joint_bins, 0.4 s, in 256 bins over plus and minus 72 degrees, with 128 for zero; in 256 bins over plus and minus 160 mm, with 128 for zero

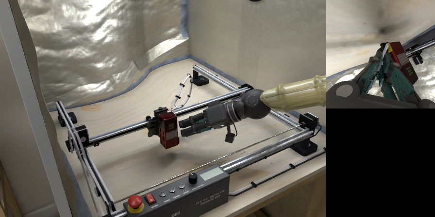R joints 114 36 51 88 -24 -8 -5, 976 -76 87, 60 66 -46, -34 72 60, 5. Torso joints 514. Camera 267 352 649, 77 -38 -51, -47 -88 -5

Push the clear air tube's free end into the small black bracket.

139 117 109 130 144 138 150 0 128
